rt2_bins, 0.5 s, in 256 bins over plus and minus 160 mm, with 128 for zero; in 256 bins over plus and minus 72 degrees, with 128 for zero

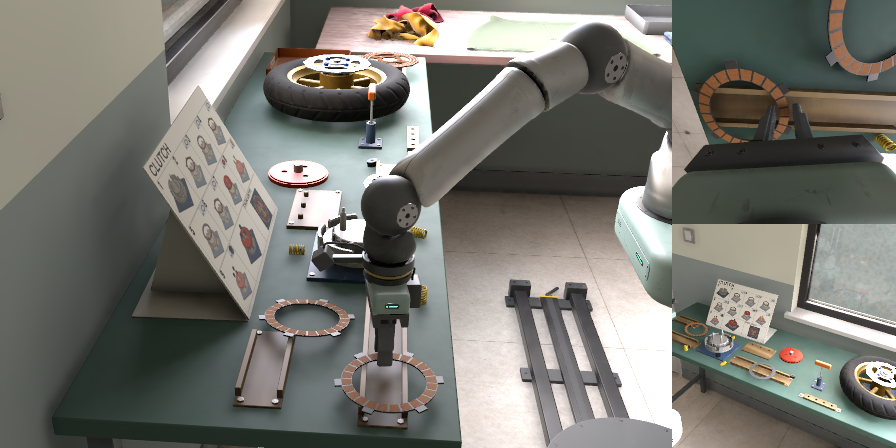R 571 417 30, 0 0 -100, 13 -99 0, 24. Base. Camera 586 1380 700, 5 -90 -44, -100 -6 2

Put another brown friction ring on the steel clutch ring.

0 128 128 126 128 128 128 236 128 128 128
